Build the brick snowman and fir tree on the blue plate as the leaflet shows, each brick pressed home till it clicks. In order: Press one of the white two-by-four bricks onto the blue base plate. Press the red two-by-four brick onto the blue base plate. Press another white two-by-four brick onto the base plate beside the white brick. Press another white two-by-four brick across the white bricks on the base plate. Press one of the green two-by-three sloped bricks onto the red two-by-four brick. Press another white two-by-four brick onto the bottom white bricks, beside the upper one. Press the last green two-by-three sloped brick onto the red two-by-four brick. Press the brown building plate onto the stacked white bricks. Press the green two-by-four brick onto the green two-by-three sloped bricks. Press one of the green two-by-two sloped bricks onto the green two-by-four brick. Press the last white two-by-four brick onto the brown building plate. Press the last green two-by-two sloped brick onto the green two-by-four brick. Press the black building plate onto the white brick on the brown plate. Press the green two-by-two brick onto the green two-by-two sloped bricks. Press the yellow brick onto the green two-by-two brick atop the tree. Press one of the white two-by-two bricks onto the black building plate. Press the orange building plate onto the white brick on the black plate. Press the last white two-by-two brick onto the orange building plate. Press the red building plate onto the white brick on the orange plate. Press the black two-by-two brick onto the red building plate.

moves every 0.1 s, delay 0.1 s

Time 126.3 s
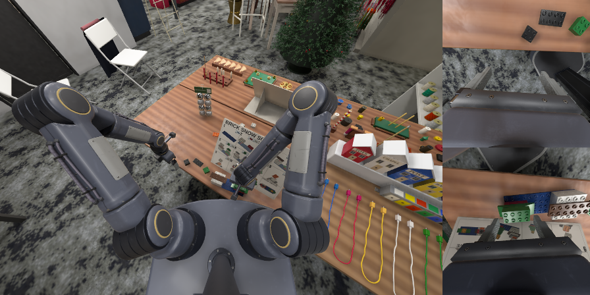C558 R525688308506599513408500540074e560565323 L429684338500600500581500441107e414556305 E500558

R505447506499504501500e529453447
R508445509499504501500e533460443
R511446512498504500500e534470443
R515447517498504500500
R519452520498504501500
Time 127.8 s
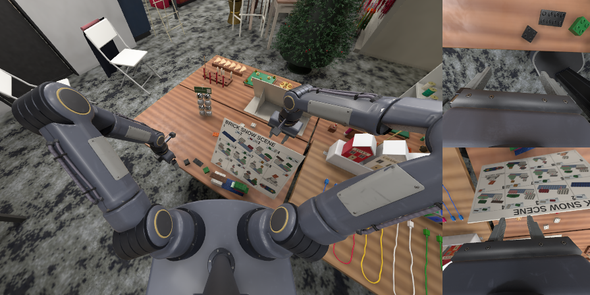C558 R562634344504600506419500559046e587540276 L429684338500600500581500441107e413556305 E500558

R547517525500504500500
R547521523500504500500
R546526521500504500500
R543530519500504501500
R542536516500505501500
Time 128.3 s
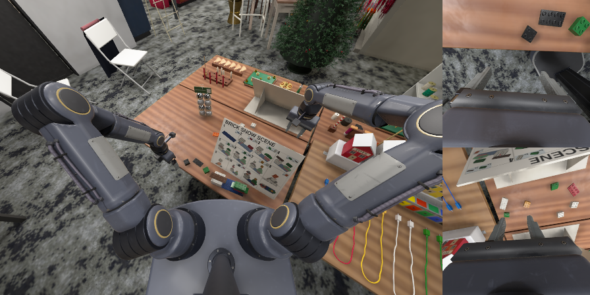C558 R586643357503600504423500564046e595548286 L429684338500600500581500441107e413556304 E500558

R539539514500504500500
R535543511499504500500
R531545509499504500500
R527549507500504501500e517537518
R522552505500504501500e516539517
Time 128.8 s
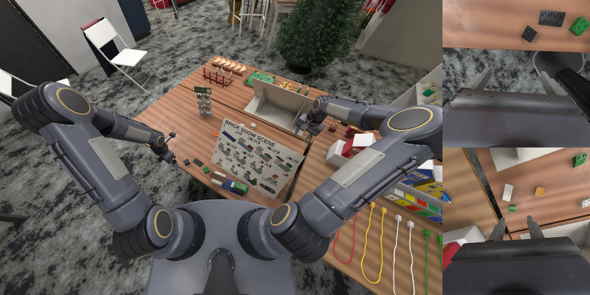C558 R606664365502600501428500570046e603564297 L428684338500600500581500441107e413556304 E500558

R517553503500504500500
R512552502500504500500
R508547501500504501500
R504540500500504501500
R502528500500503500500
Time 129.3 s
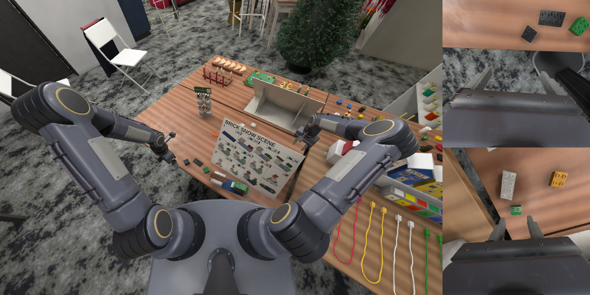C558 R614690367500600500434500575046e609583305 L428684338500600500581500441107e413556304 E500558

R500516499500502500500
R499506499
hold
hold
hold
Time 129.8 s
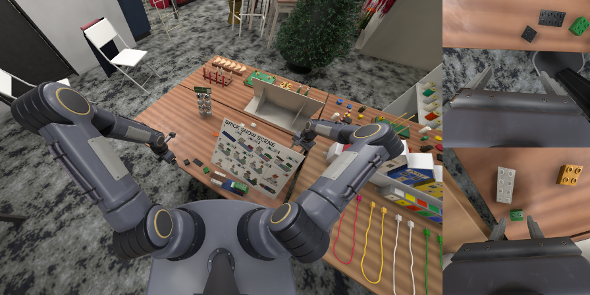C558 R615699367500600500436500577046e610589307 L428684338500600500581500441107e413556304 E500558

hold
hold
R499499500
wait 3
R499507499
R499515499500499500500
R500518498
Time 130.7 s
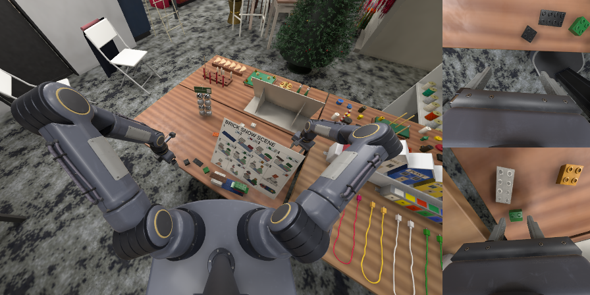C558 R614701367500600500436500577046e610589308 L428684338500600500581500441107e413556304 E500558

R500515499500500500460
R500509499500500500460
R499504499500500499460
hold
R499499499500500500467
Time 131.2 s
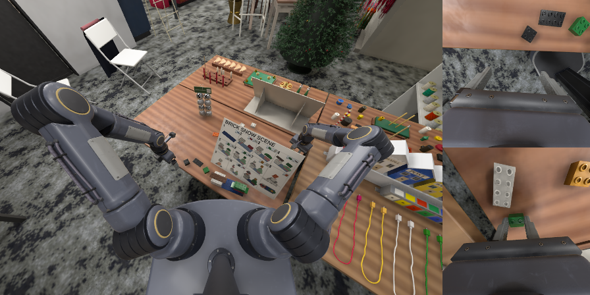C558 R615707367500600500435500576031e610594309 L428684338500600500581500441107e413556304 E500558

hold
hold
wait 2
R499493499
R499486499
R499474500501503500500
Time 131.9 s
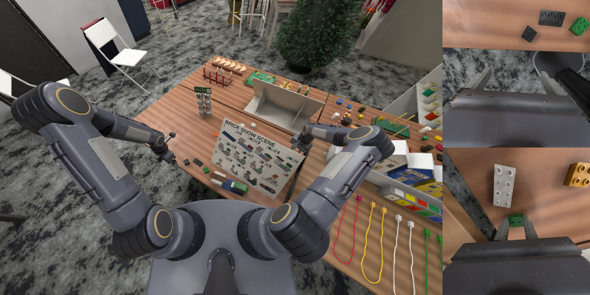C558 R614705367500600500435500576030e610594309 L428684338500600500581500441107e413556304 E500558

R499463499500506500500
R498451498500508500500
R495445496500509500500
R493441494500510500500
R491443493499510500500
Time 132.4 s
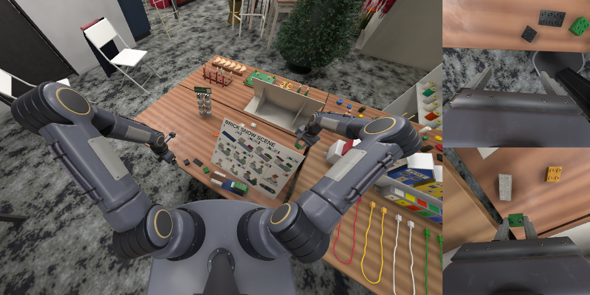C558 R613683366500600501445500584030e608579304 L428684338500600500581500441107e413556304 E500558

R488442491499510500500
R484445489500509501500
R480447486500509501500
R476449483500509500500
R472453480499510500500
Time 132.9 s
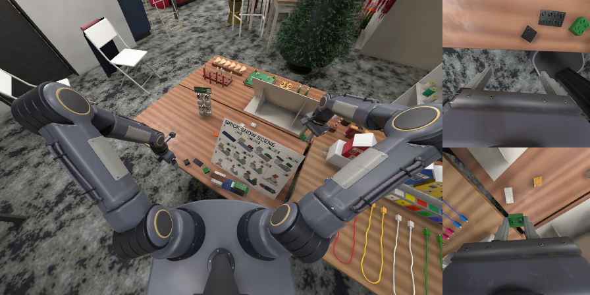C558 R606655361500600500460500592030e601559294 L428684338500600500581500441107e413556304 E500558

R468456478500510500500
R464463475500509500500
R460468472499509500500
R457474469499510501500
R455481469500510501500
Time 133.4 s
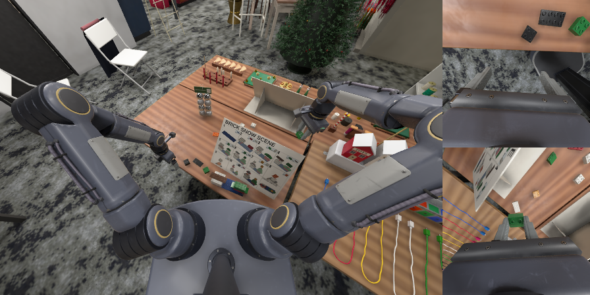C558 R588635348501600500477500597030e591543279 L429684338500600500581500441107e413556304 E500558

R454488468500509500500
R452494467500509500500
R451501466499509501500
R452507466499510501500
R453513467500510501500
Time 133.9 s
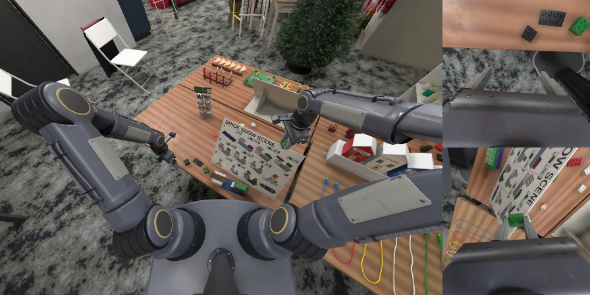C558 R564632332500600500493500600030e583536267 L429684338500600500581500441107e413556305 E500558

R455518468500510500500
R457525470500509500500
R459531471500510500500
R464536474500510501500e500507535
R467541477500510501500e496511546
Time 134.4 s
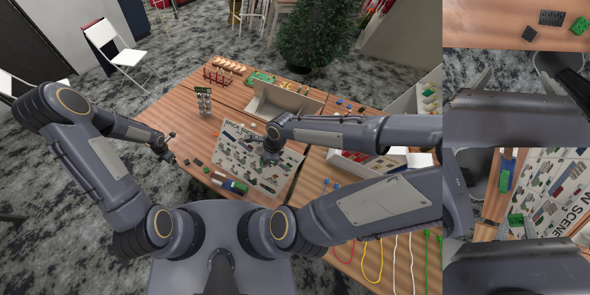C558 R542644317501600500511500599030e581535269 L429684338500600500581500441107e413556305 E500558

R472545481500510501500
R476549484500510500500
R482552487500510500500
R487553490500510501500
R492548493501510501500
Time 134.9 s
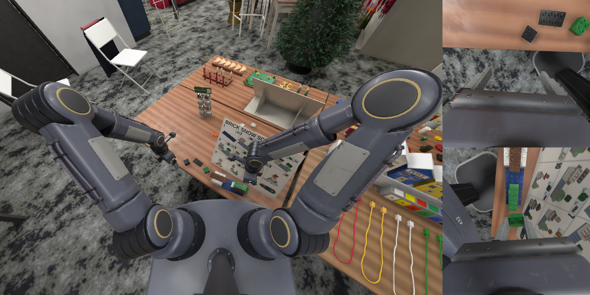C558 R529670308500600500527500596030e572543297 L429684338500600500581500441107e414556305 E500558

R496539496501510500500
R499528498501508500500
R500517499500505500500
R501508499
R501503499
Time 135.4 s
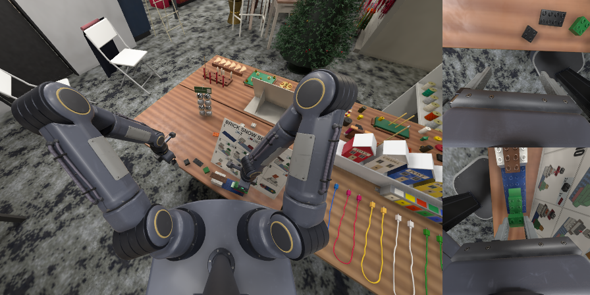C558 R528686307500600500539500592030e554553313 L429684338500600500581500441107e414556304 E500558

hold
R500500499
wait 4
R501500499
R502501499
hold
hold
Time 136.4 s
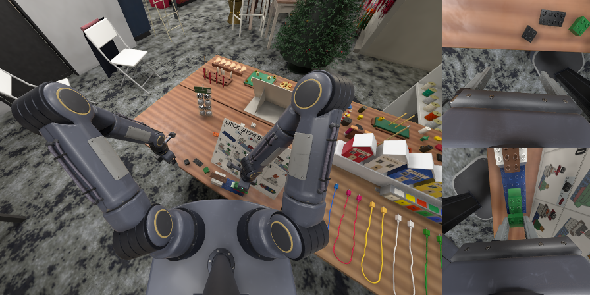C558 R528686307500600500539500592030e554554315 L429684338500600500581500441107e414556304 E500558

hold
R500503499
R500507499
R500508499
R501506499
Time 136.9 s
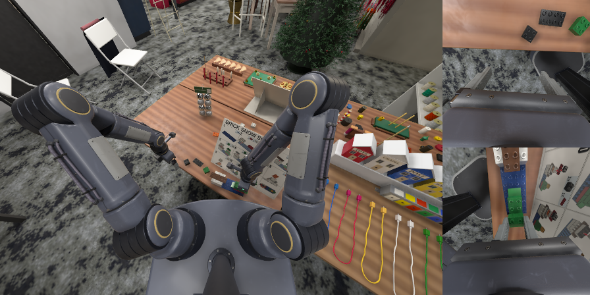C558 R528688307500600500539500592030e553555316 L429684338500600500581500441107e414556304 E500558

R501505499
R500506499
R500506499
R500507499
R500509500
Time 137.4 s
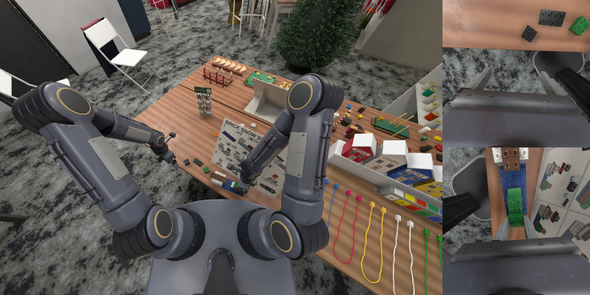C558 R528690307500600500539500592030e553558318 L429684338500600500581500441107e414556305 E500558

R500510500
R500511500
hold
hold
R500505500
R500501500
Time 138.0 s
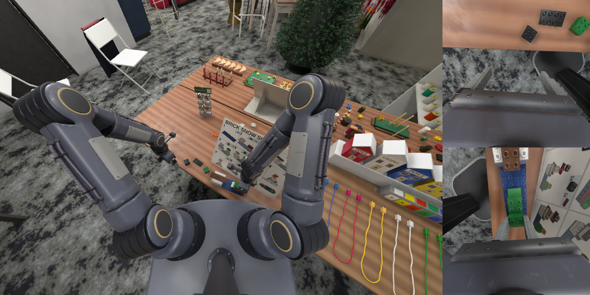C558 R528690307499600500539500592030e554558318 L429684338500600500581500441107e414556305 E500558

R500498499
R500494499
hold
hold
hold
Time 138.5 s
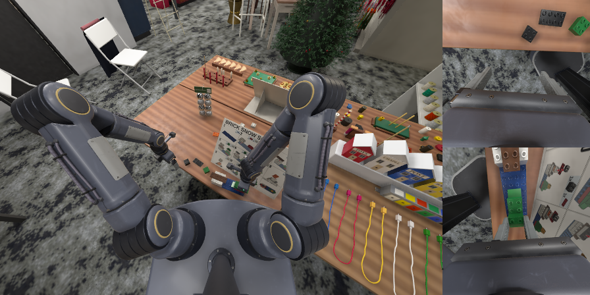C558 R528689307500600500539500592030e553557317 L429684338500600500581500441107e414556304 E500558

R501500499
R501502499
R501504499
R501505499
R500505499
R500505499
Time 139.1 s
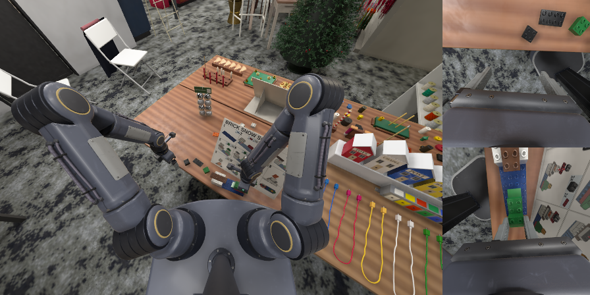C558 R528690307500600500539500592030e553558318 L429684338500600500581500441107e414556304 E500558

R500506499
R500506499
hold
hold
R500503499
R500500499500500500512
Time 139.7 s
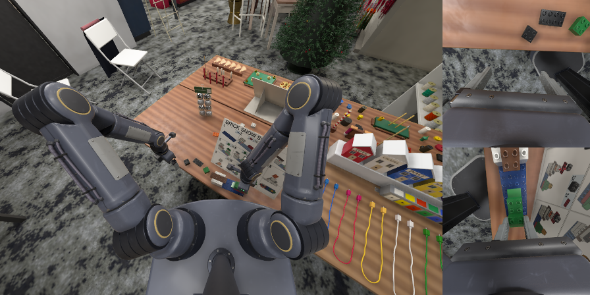C558 R528691307500600500539500592030e553559319 L429684338500600500581500441107e414556305 E500558

hold
hold
hold
hold
hold
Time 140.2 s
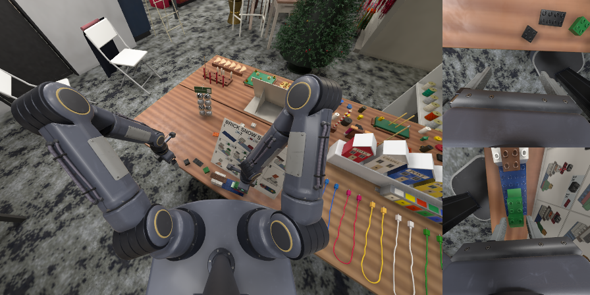C558 R528691307500600500539500592042e553559319 L429684338500600500581500441107e414556304 E500558

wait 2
R501488499
R501477500
R500470500
R500471499500501500536
R501468500500502500500
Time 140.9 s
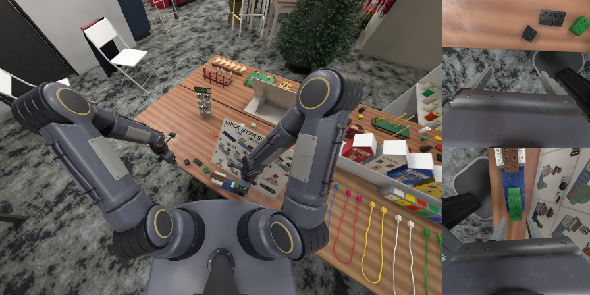C558 R528682307500600500539500592042e555551312 L429684338500600500581500441107e414556305 E500558

R501462501500504500500
R501455505500505500500
R500450510500506500500
R500447516499506500500
R501448520499506500500
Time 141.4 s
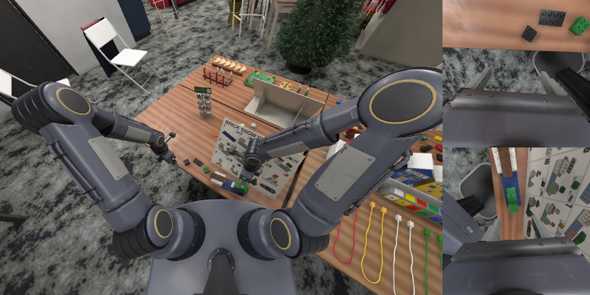C558 R528660310500600501547499588074e570540293 L429684338500600500581500441107e413556305 E500558

R502451526499506500500
R504454531500506500500
R506458536500506500500
R509461540500506500500
R512467543500506500500
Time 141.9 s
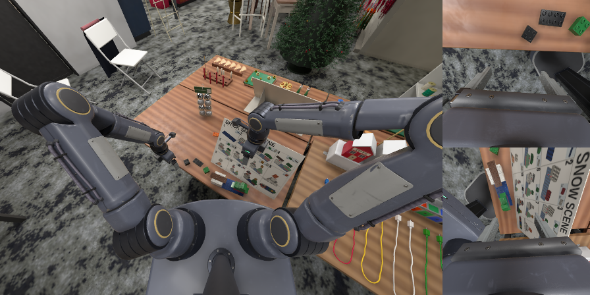C558 R530636326500600500555500583078e577536278 L429684338500600500581500441107e414556305 E500558

R516471545500506500500
R521477546501507500500
R527484545501507499500
R534492543501506499500
R539499538500506500500
